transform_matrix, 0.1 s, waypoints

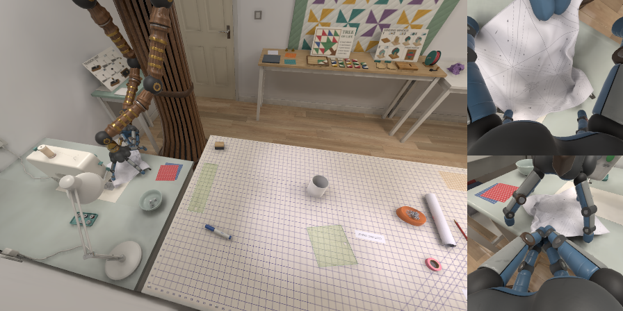R 497 -54 852, 77 50 -39, 16 -75 -65, 0, tips 0 -9 183, 12 -2 184, -2 8 183, -14 1 182. L 614 -6 817, -11 4 -99, -92 37 12, 195, tips 0 137 159, 138 0 162, 0 -137 162, -138 0 162. Base. Camera 1219 893 1811, -63 -17 -76, -23 97 -4
right matrix: 0.618 0.155 0.771 0.497 -0.438 -0.746 0.502 -0.054 0.653 -0.648 -0.393 0.852; gripper: 0.000; thumb: 0.000 -0.009 0.183; index: 0.012 -0.002 0.184; middle: -0.002 0.008 0.183; ring: -0.014 0.001 0.182
left matrix: -0.373 -0.921 -0.114 0.614 -0.928 0.370 0.043 -0.006 0.003 0.122 -0.993 0.817; gripper: 0.195; thumb: 0.000 0.137 0.159; index: 0.138 0.000 0.162; middle: 0.000 -0.137 0.162; ring: -0.138 0.000 0.162
base: 0.000 0.000 0.000

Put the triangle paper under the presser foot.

right matrix: 0.620 0.154 0.770 0.500 -0.437 -0.747 0.501 -0.054 0.652 -0.647 -0.396 0.851; thumb: 0.000 0.006 0.175; index: -0.011 0.000 0.173; middle: 0.000 -0.013 0.172; ring: 0.005 0.000 0.171
left matrix: -0.373 -0.919 -0.124 0.618 -0.928 0.370 0.048 -0.005 0.002 0.133 -0.991 0.815; thumb: 0.000 0.137 0.158; middle: -0.001 -0.138 0.162
